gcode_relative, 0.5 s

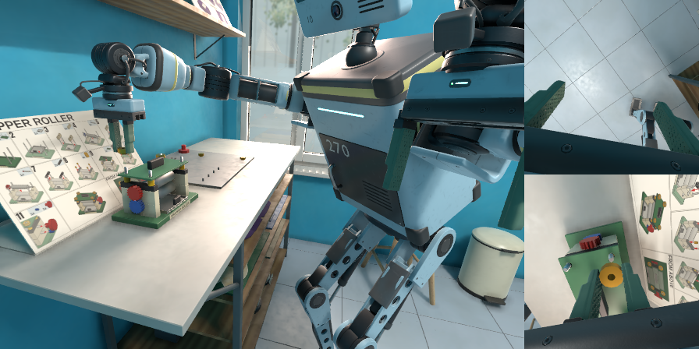R 661 -210 197, 1 0 -100, 77 -64 1, 26. L 350 395 267, 19 8 -98, 1 -100 -8, 110. Base. Camera 633 557 370, -40 -86 -32, -91 41 4

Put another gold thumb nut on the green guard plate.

T1 G91 G1 X-0.8 Y0.1 Z-29.9 A0.0 B0.0 C0.0 S0.1
